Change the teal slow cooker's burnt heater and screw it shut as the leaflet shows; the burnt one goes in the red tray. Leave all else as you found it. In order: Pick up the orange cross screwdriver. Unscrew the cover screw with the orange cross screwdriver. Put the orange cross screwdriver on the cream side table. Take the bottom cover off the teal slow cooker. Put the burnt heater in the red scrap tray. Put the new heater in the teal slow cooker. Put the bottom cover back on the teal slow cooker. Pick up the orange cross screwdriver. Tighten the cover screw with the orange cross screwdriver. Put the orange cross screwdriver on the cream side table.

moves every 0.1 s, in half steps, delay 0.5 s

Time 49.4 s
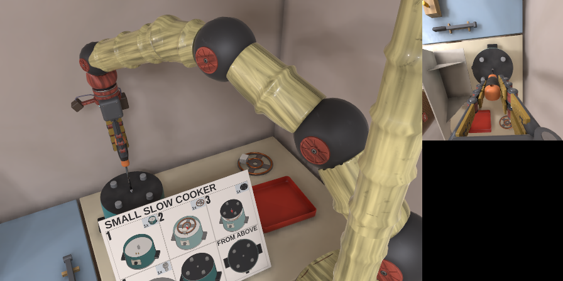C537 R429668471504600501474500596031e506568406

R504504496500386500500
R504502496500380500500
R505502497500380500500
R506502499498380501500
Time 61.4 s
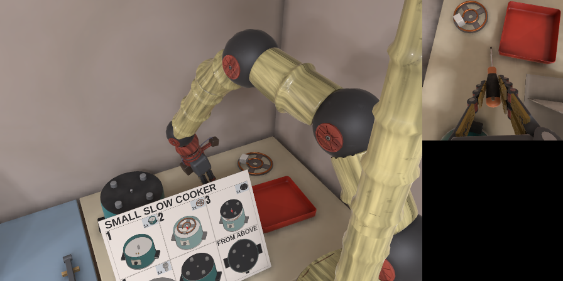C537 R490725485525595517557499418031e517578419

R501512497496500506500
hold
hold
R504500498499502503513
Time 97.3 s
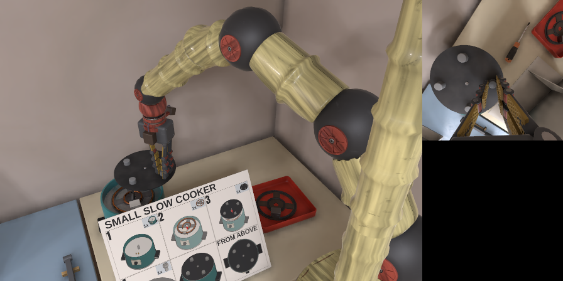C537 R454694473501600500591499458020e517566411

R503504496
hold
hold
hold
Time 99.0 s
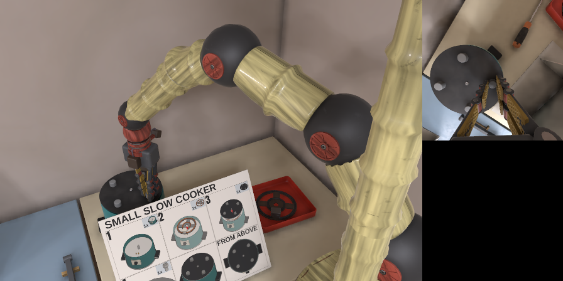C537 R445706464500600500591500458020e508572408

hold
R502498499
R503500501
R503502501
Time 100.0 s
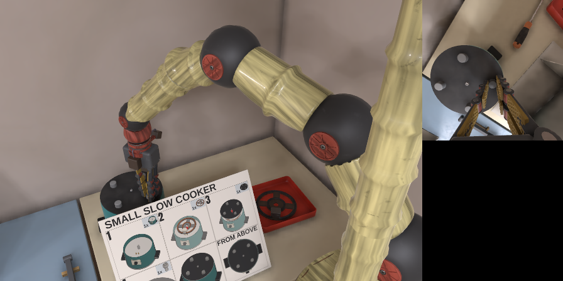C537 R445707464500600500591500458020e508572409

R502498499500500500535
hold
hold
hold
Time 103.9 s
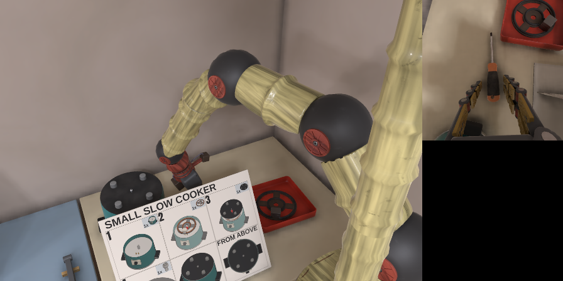C537 R484736482529594519556500417055e510589420

hold
hold
hold
hold
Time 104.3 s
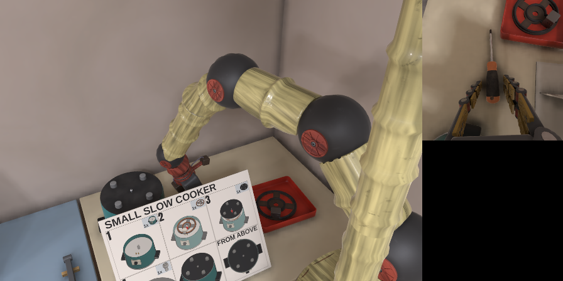C537 R484738482528594519556500417055e509590420

hold
hold
hold
R504490498497498504500
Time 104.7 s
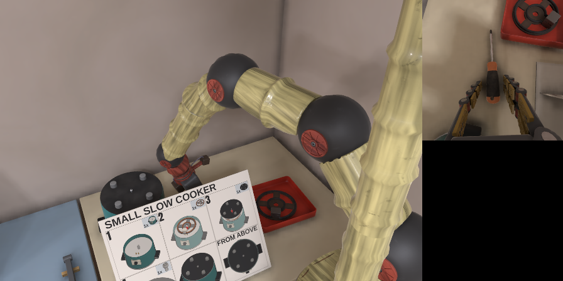C537 R484738482529594519556500417053e509591420

R505460497487496518500
R506424499476492532496
R508408503471492540500
R509416500468490539500
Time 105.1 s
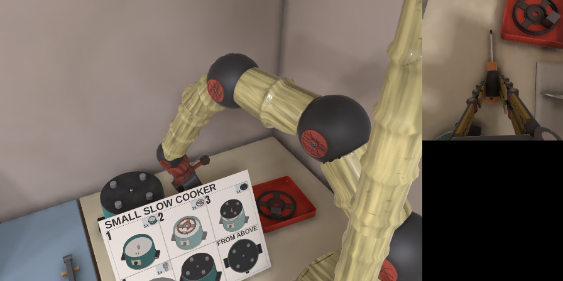C537 R484738482529594519556500417033e509591420

R507426501464490540500
R505428502461488542500
R505430502456488547500
R505430502452486551500
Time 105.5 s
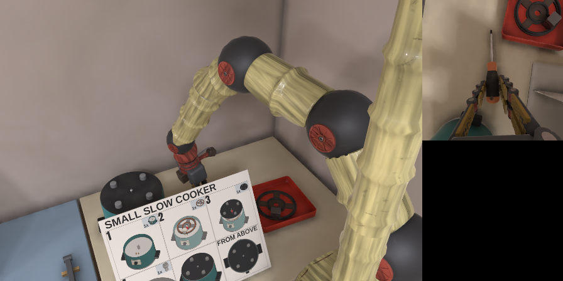C537 R485729482514598510559500420033e516582421

R505438502449486555500
R507448501447486554500
R504464500446486552500
R504478498448486549500
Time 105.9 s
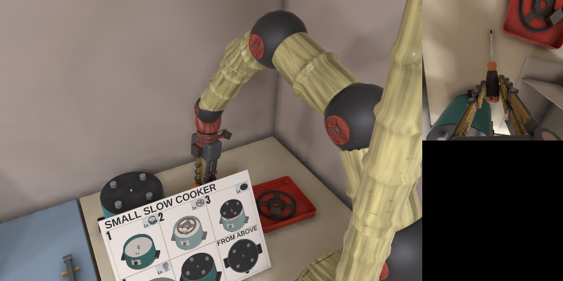C537 R486715481486598486565499424033e530572425

R504498498465490533500
R505514497
R503514496497500504500
R504512496
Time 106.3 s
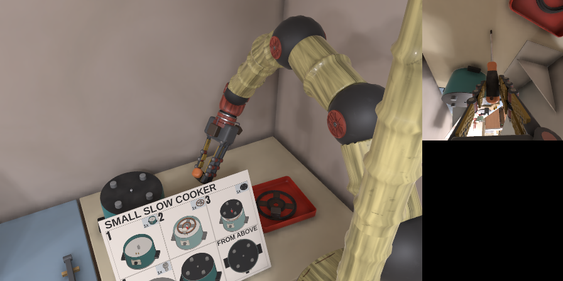C537 R486704482456577453572499431033e542579437

R511510508505502493500
R520506521513502487500
R524504526523500479500
R522504520528500477500
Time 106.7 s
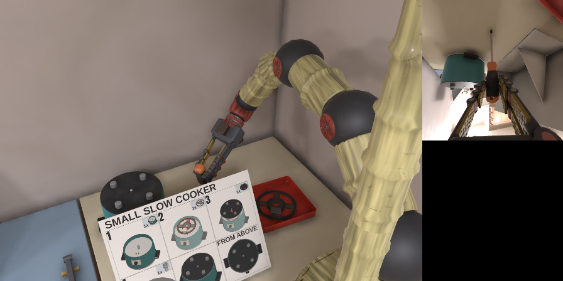C537 R487704483446556437576500435033e546596448

R515504512534500474500
R513504507535500471500
R508504503538500469500
R504504500538500469500
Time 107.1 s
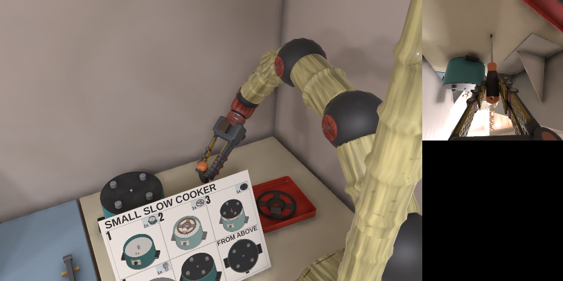C537 R489704485448562440576500435033e547595448

R500502496538500469500
R498502492537500470500
R498502492533500472500
R498502492530500476500
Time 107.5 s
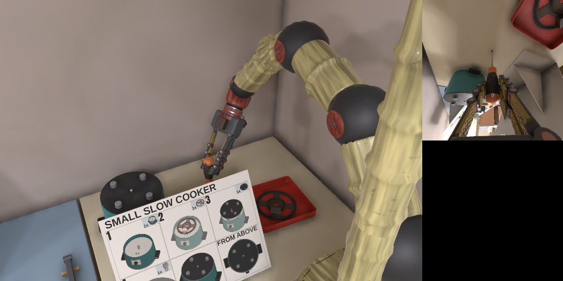C537 R492703489462581456576500435033e545583442

R499502494526500480500
R500502496521502485500
R501502497
R502502499505500497500
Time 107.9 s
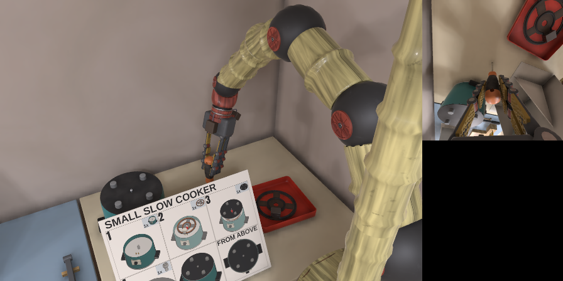C537 R492704488481596478576500435032e539571431

hold
R504500498
R503494496500498500490
R495464494502492499490
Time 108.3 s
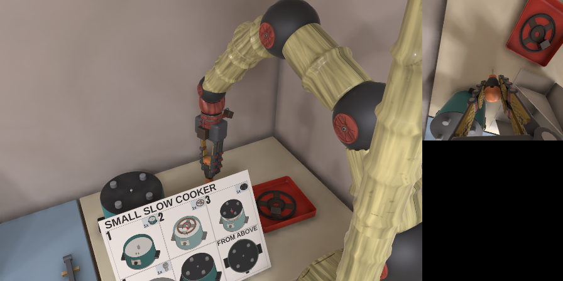C537 R491704488494600494576500435032e535566423

R483426493502482499490
R458398488502466499500
R440398479500454500500
R421404477500444500500
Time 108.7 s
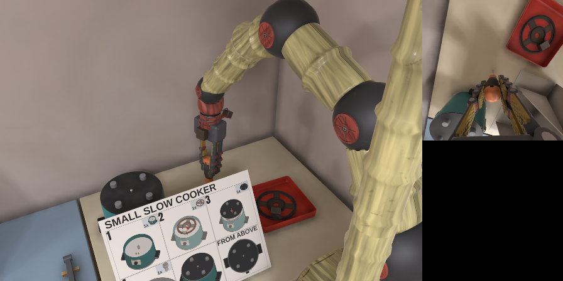C537 R491704488495600495576500435031e534566422

R412412477500440500500
R408420473500436500500
R405424472501434502500
R404428470501434502500
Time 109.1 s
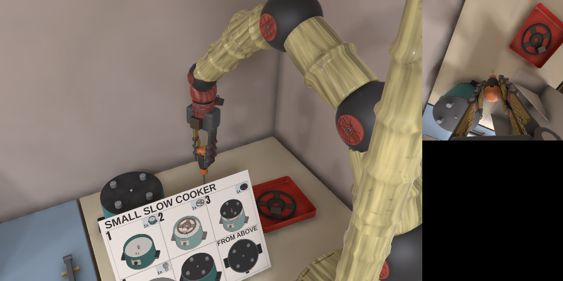C537 R485690486497600495586500449031e534560417

R401432469501436502500
R396442467501438502500
R396454467501442502500
R404478470501452502500
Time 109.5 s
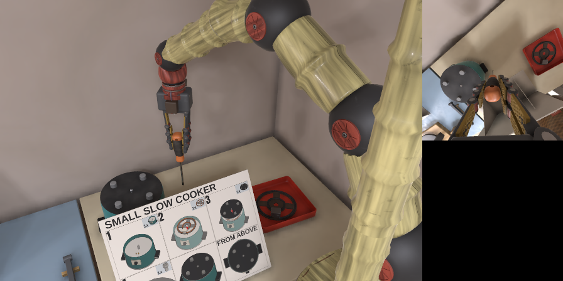C537 R467673481500600494599500490031e528557411

R418500475501462502500
R446524482499472503500
R475532490499480503500
R496522497
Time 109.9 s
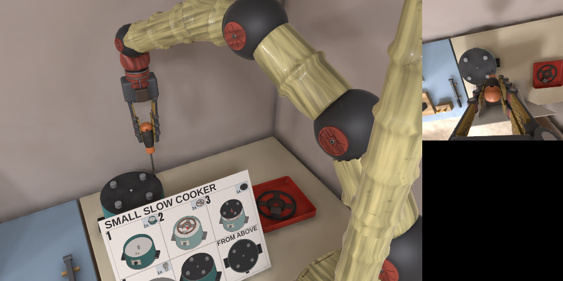C537 R445661476502600495594500534031e518559408

R504506498
R504496498501500502500
hold
R504500498
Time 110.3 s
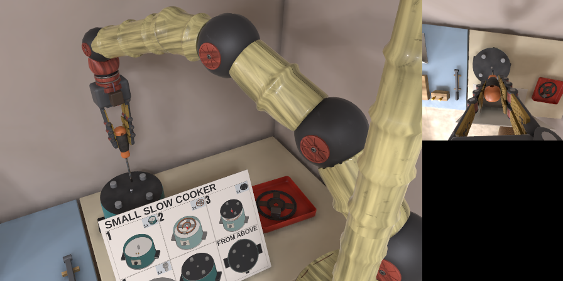C537 R430662472503600496582500557031e507567408

R504512498
R504522498
R502528499501500502500
R502524499501506502500
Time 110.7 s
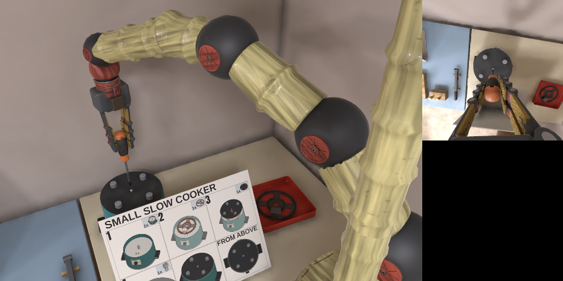C537 R429665472502600496581501559031e507568408

R504514500501542502500
R506506499501584502500
R506506499500606500500
R504506500500610500500
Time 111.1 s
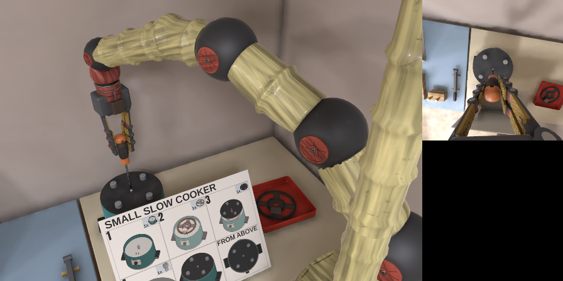C537 R429668471502600496581501559031e506569408

R504506500500612500500
R505504497500612500500
R505504497500612500500
R505504497498610501500
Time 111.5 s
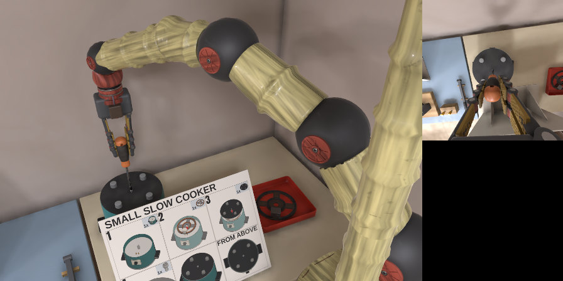C537 R429670471500600497597501525031e506569409

R505504497498610501500
R506504495499612503500
R504504496501612502500
R504504496498612501500
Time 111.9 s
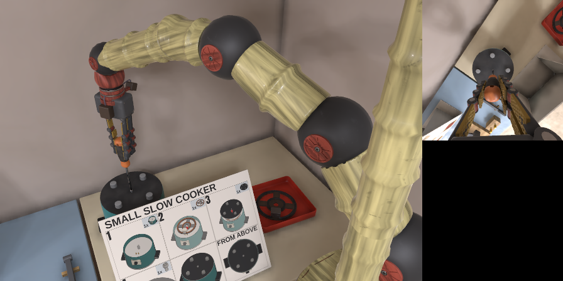C537 R430670472498600498587501450031e508568408

R503504496498610501500
R503504496498610501500
R503504496499612503500
R503504496499612503500
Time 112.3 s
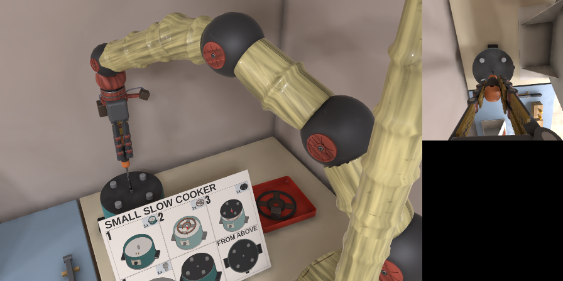C537 R430670471497600500527501404031e509566407

R502504495499612503500
R502504495501610502500
R501504497499610503500
R501504497499612503500
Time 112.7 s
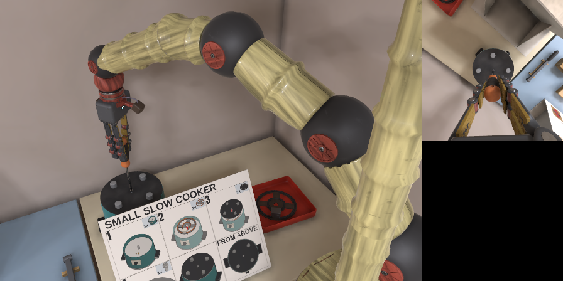C537 R430670471498600502452501412031e508566406

R502504499499612503500
R502504499499610503500
R502504499499610503500
R502504499501612502500
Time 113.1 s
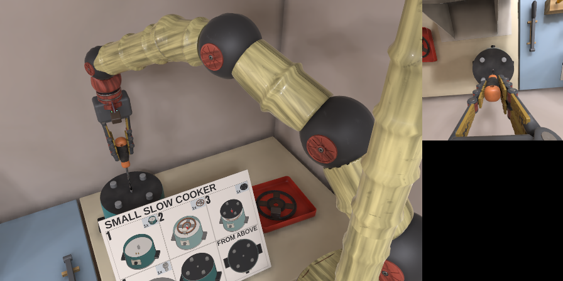C537 R430670470501600504404502471031e507566405

R502504499501612502500
R502504499501612502500
R504504500501612502500
R504504500501604502500
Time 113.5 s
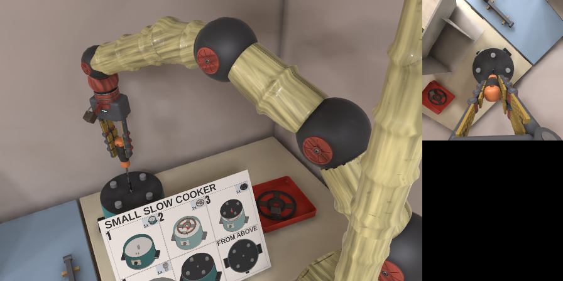C537 R429670471503600502411502546031e506568406

R504504500501568502500
hold
hold
hold
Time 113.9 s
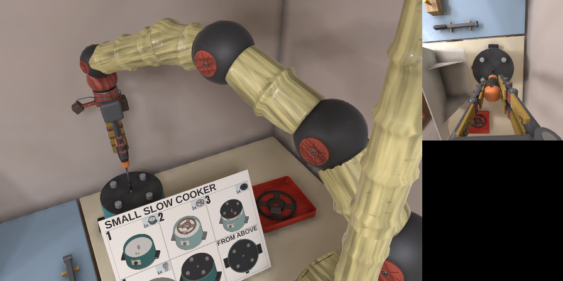C537 R429670471504600500470501595031e505570407

R504494498
R504488498501494502500
R504486498501454502500
R505486497501412502500
